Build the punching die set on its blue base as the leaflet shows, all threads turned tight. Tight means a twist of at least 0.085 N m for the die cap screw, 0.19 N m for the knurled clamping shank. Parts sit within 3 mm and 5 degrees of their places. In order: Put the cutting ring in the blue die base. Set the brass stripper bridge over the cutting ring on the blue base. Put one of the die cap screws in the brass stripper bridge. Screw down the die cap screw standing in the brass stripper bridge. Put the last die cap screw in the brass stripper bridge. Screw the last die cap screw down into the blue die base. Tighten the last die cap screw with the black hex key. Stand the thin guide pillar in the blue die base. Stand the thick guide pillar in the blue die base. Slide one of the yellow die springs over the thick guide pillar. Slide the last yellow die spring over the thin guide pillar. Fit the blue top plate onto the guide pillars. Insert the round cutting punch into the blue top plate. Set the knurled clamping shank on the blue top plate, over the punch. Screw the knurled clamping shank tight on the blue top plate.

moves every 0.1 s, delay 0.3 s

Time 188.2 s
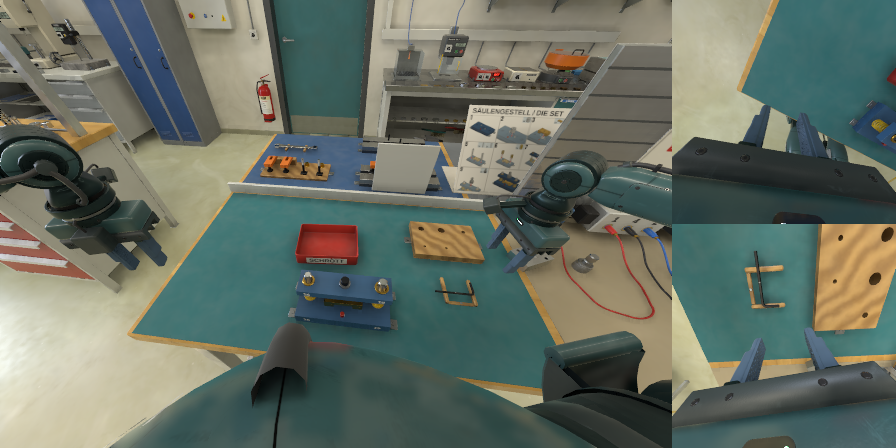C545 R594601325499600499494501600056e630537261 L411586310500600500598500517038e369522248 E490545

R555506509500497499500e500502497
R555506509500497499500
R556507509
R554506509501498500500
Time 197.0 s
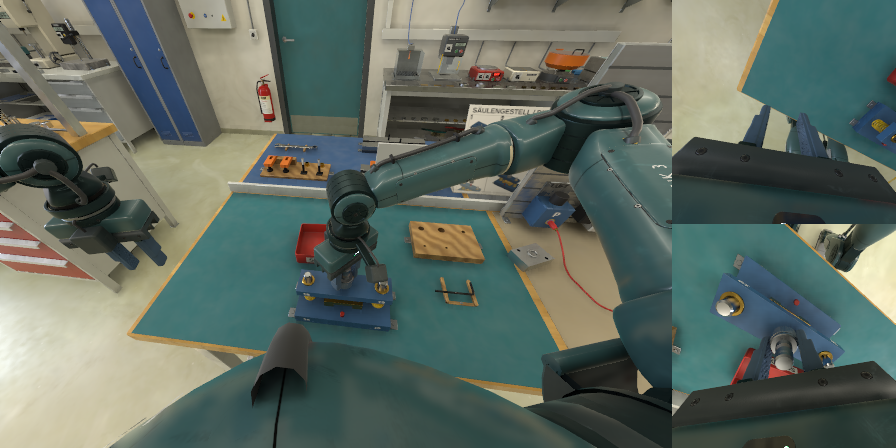C545 R504602311499600500424500435035e576526318 L411586310500600500598500517038e369522248 E490545

R501501499
hold
hold
R501501498
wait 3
R500499499
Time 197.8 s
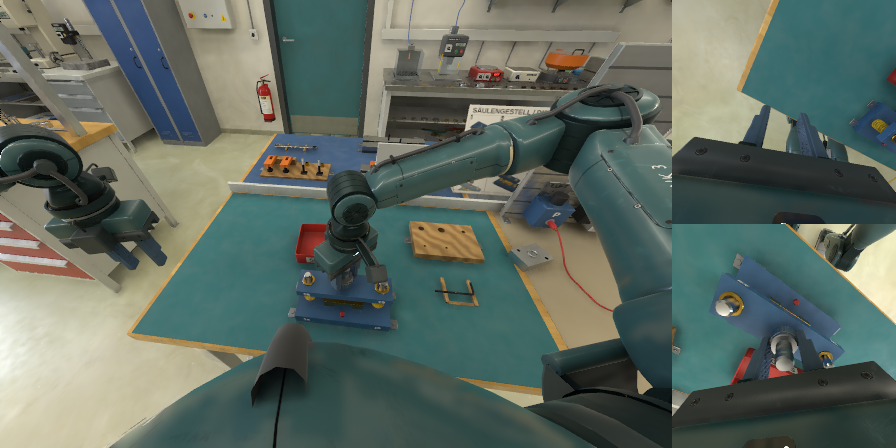C545 R504602311499600500424500435034e576526318 L411586310500600500598500517038e369522248 E490545

hold
hold
R500500500
hold
hold
R500500500
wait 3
R500499500500523500500
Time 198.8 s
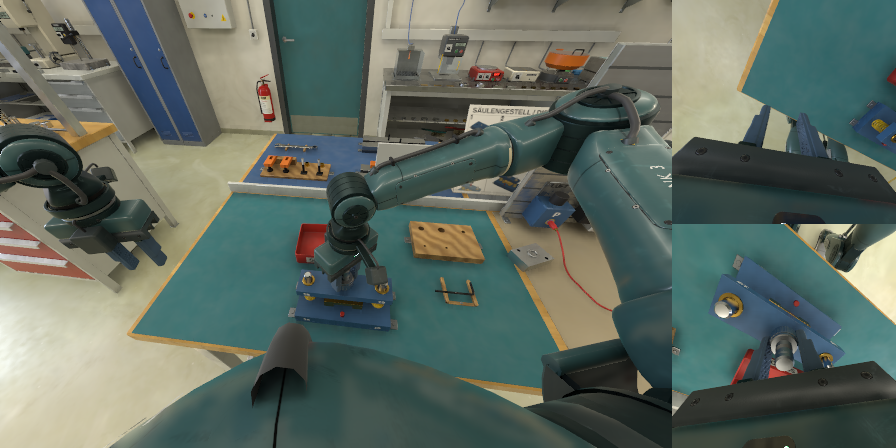C545 R504603311499600500424500435034e576527318 L411586310500600500598500517038e369522248 E490545

R499498500500546500500e499498500
R499498500500557500500
R498498500500558500500
R498498500500558500500e499499501
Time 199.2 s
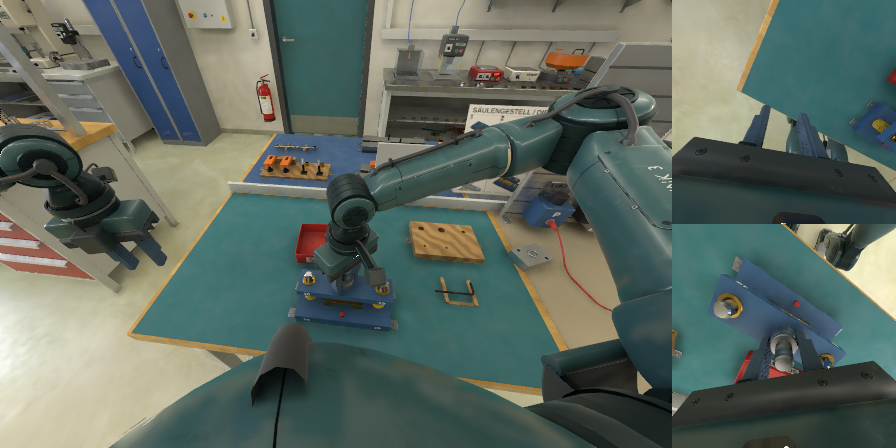C545 R504603311500600500417500444034e576527318 L411586310500600500598500517038e369522248 E490545

R498498500500558501500
R499498501500558501500e499496499
R499498501500557501500
R498498501500557501500
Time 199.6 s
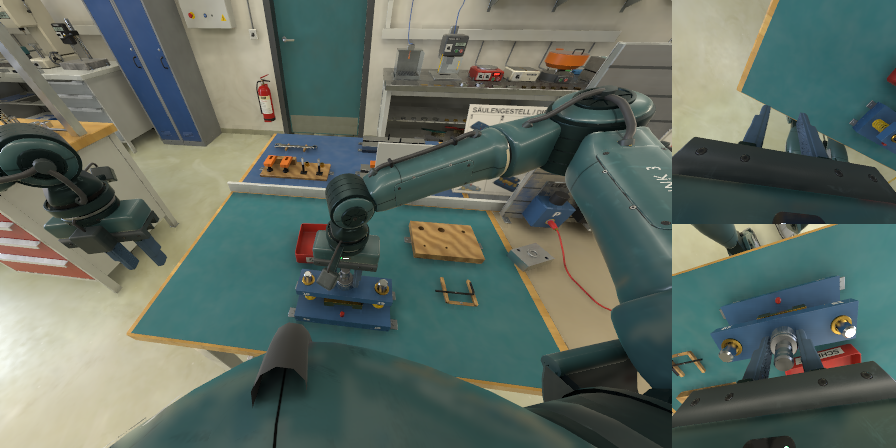C545 R504604311500600500403500523034e575527318 L411586310500600500598500517038e369522248 E490545

R498498501500557501500
R498498501500558501500e500498500
R499498501500558501500
R499498502500558501500
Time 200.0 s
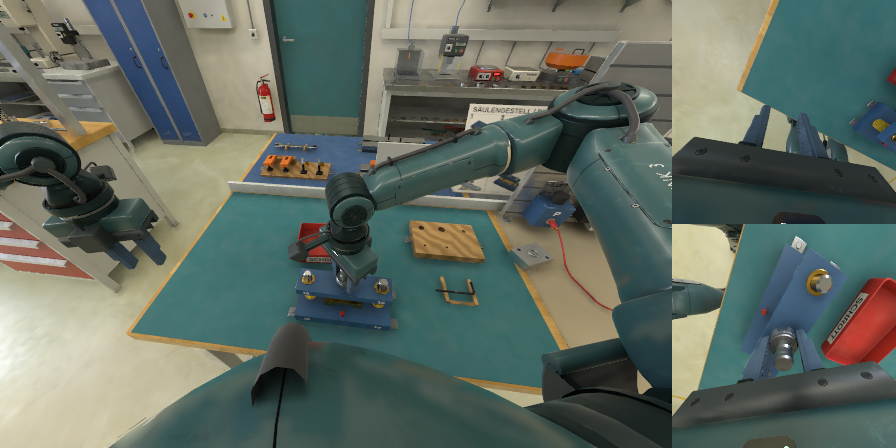C545 R504603311501600500451500587034e575526318 L411585310500600500598500517038e369522248 E490545

R499498502500558501500
R499498502500557501500e500497499
R499498502501558500500
R500498502501558500500
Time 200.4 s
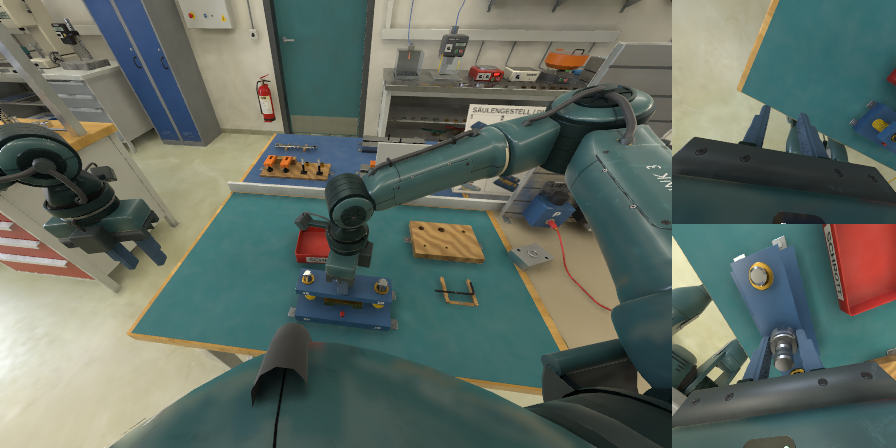C545 R504603311501600499532500595034e575527319 L411585310500600500598500517038e369522248 E490545

R500498502501558501500
R500498502501558500500
R501498502501558500500e501498500
R501498502501558500500
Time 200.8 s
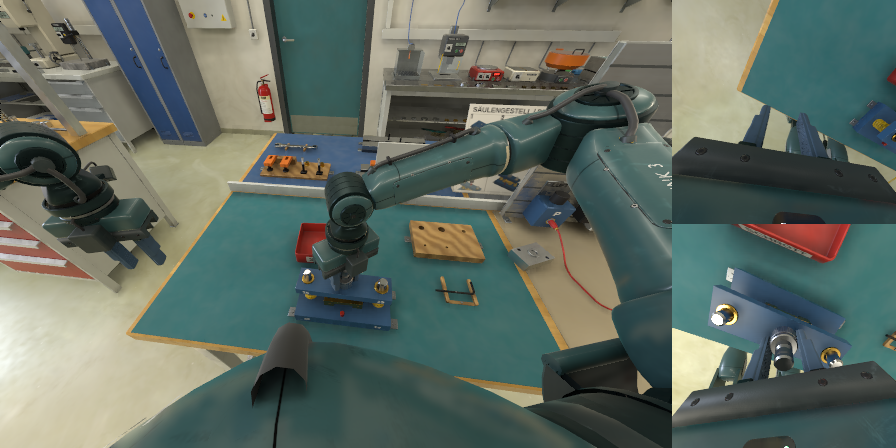C545 R504603311501600499591500540034e575526319 L411585310500600500598500517038e369522248 E490545

R501498502501558500500e502498500
R501498501500558500500
R501498501500554500500e502497499
R501498501500535500500
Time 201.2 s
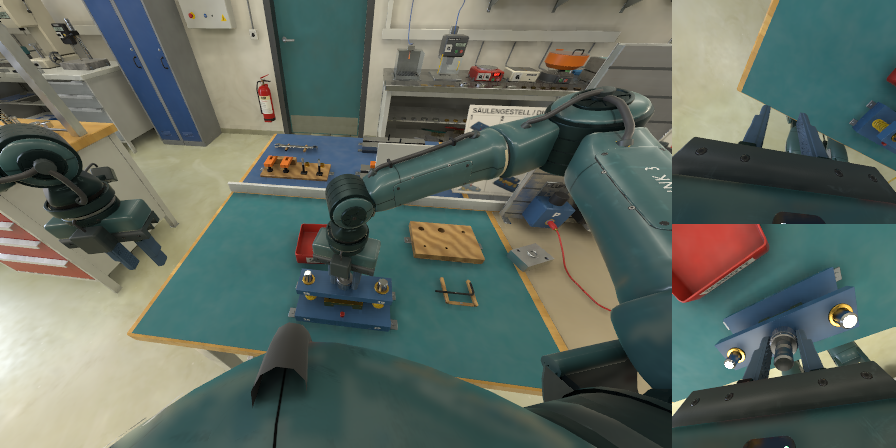C545 R504604311500600499592499460034e575527319 L411586311500600500598500517038e370522248 E490545

hold
hold
R501498500501500500500
hold
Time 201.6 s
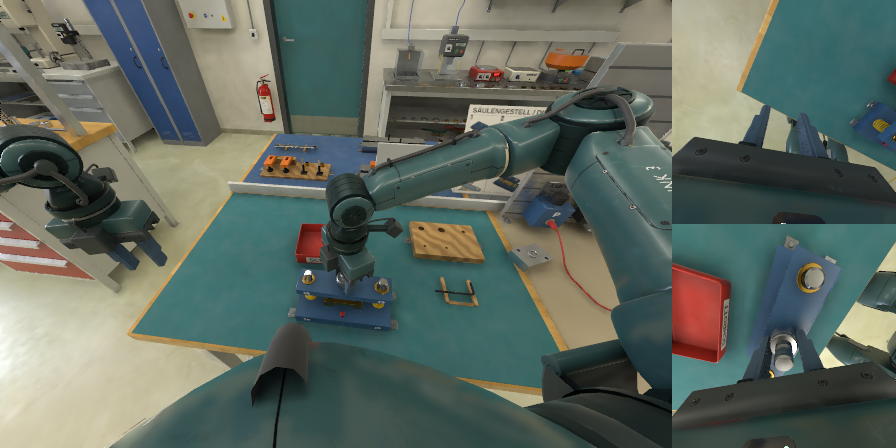C545 R504603311500600499544499410034e576527318 L411586310500600500598500517038e370522248 E490545

hold
R501498501500500500510
hold
hold
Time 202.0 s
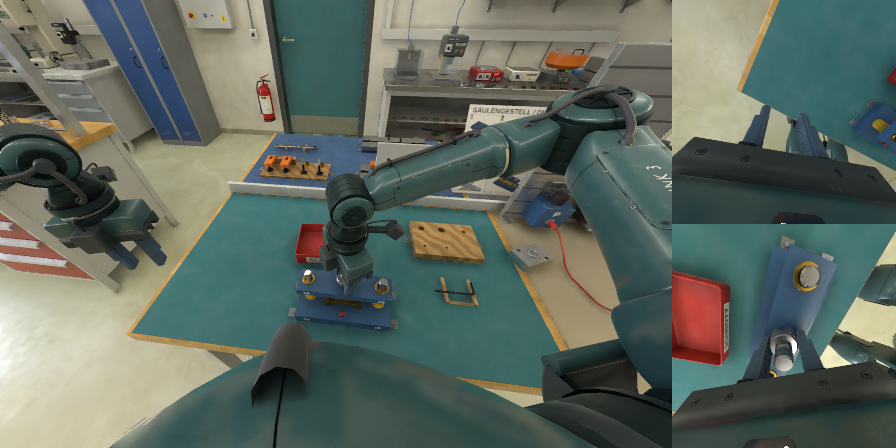C545 R504603311500600500542500409034e575527318 L411586310500600500598500517038e370522248 E490545

hold
R501501500500496500500
R501500500500477500500
R500500499500456500500
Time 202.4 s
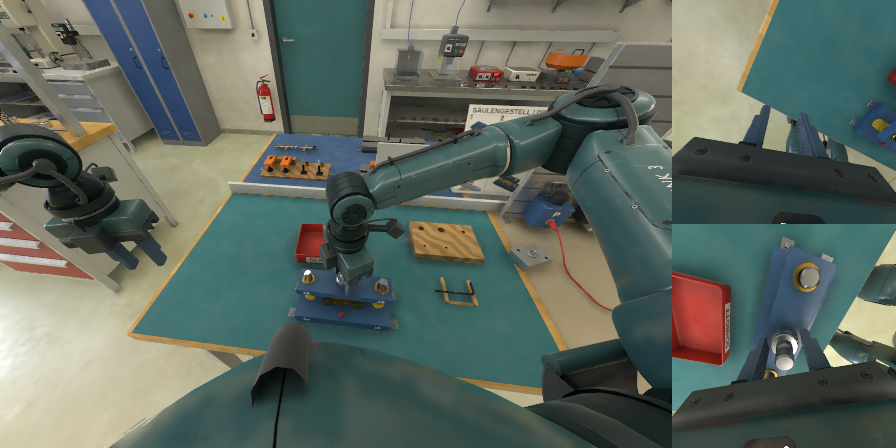C545 R504603311500600500541500409044e576527318 L411586310500600500598500517038e369522248 E490545

R500500500500445500500e499498500
R500501500500443500500
R500500500501443500500
R500500500500443500500e499499500
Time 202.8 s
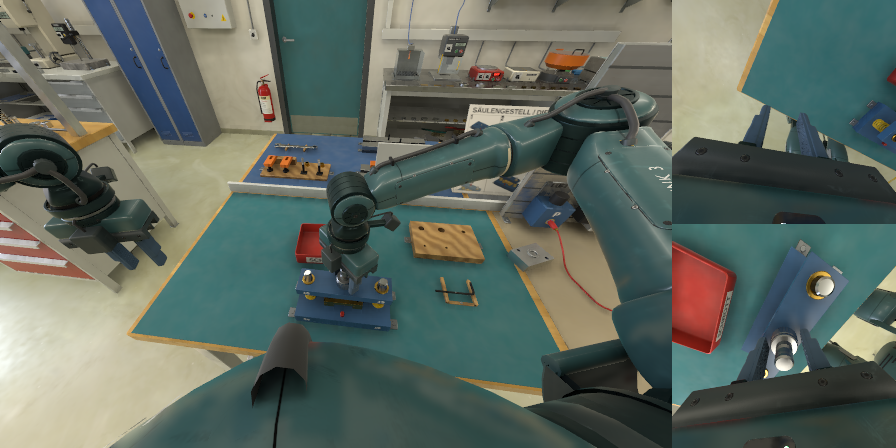C545 R504603311500600500568500426044e576527318 L411586310500600500598500517038e369522248 E490545

R500500500500443500500
R500500500500443500500
R500500500501442500500
R500500500501443500500e498498500
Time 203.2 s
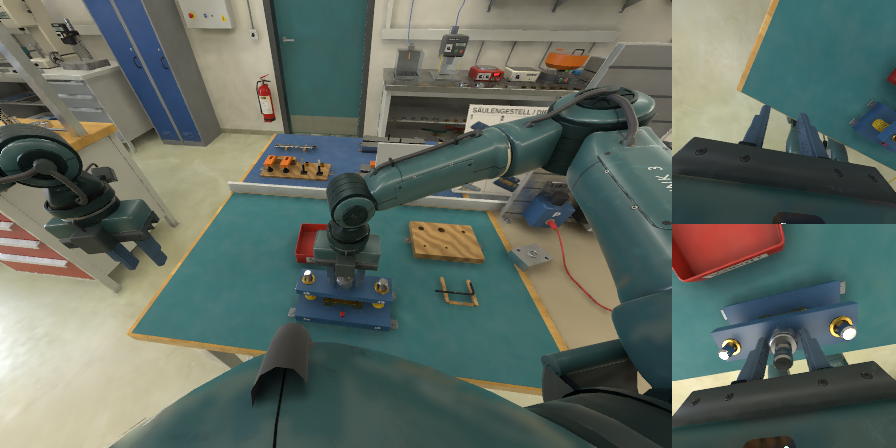C545 R504603311500600500600500500044e576527318 L411586310500600500598500517038e369522248 E490545

R500500500500444499500
R500499500500443499500
R499500500500442500500e499500500
R500500500500443500500
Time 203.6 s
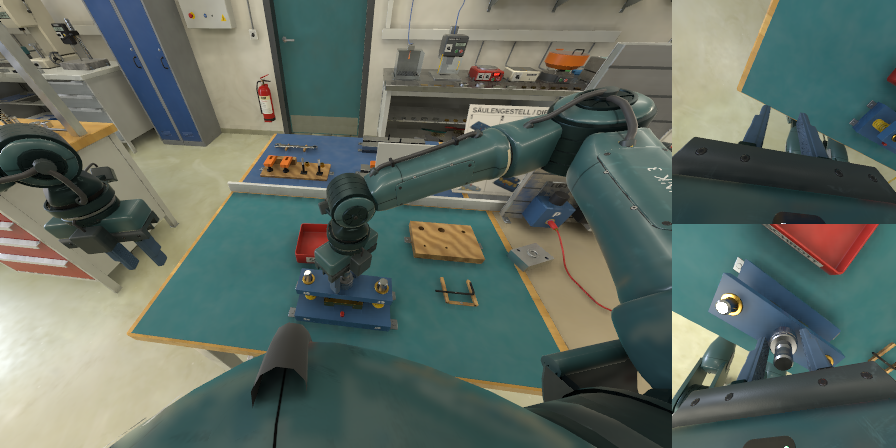C545 R504603311500600500568500573044e576527318 L411586310500600500598500517038e369522248 E490545

R500500500500444500500
R500500500500443500500e500499500
R500500500501443500500
R500500500501443500500
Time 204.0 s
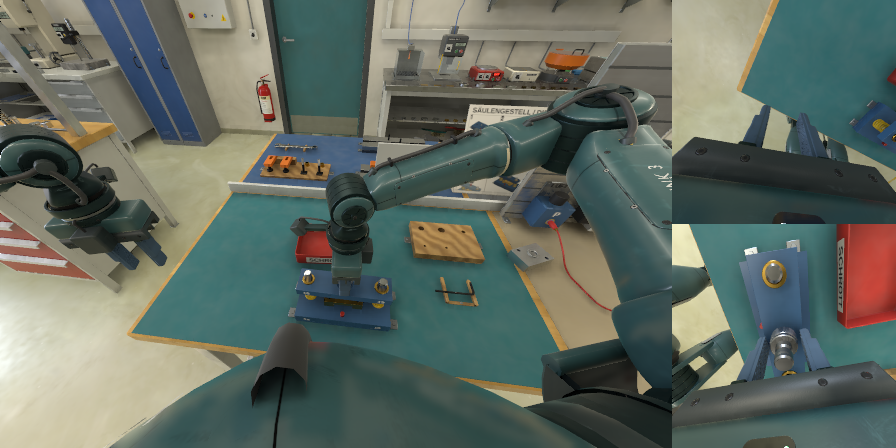C545 R504603311500600500493500600044e575527318 L411586310500600500598500517038e369522248 E490545

R500500500500443500500
R500500500500443500500e499499500
R500500500501443500500
R499500500501443500500
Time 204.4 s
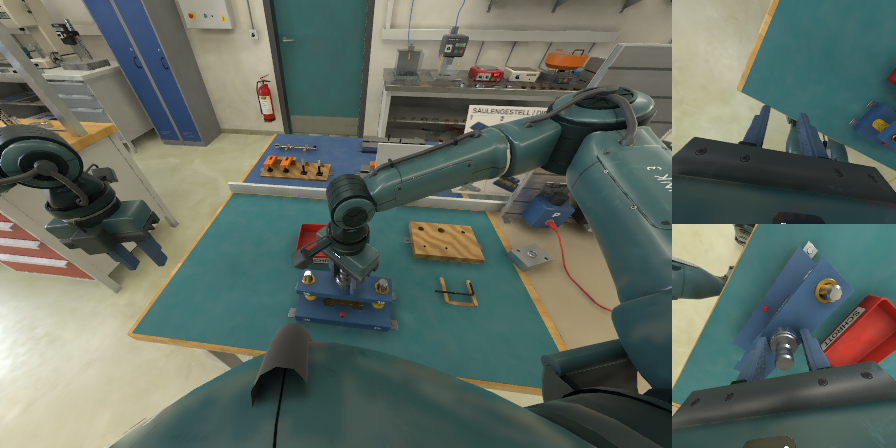C545 R504603311500600500422500563044e576527318 L411586310500600500598500517038e369522248 E490545

R500500500500443499500e499499500
R500500500500444499500
R500500500500443500500
R499500500500442500500e500499500
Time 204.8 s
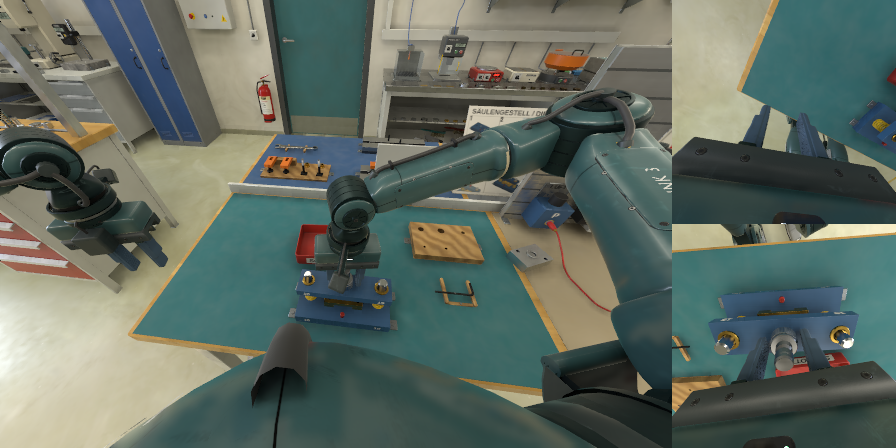C545 R504604311500600500401500485044e576528319 L411587310500600500598500517038e369522248 E490545

R500500500500443500500
R500499500500448500500
R500499500500466500500
R500500500500486500500
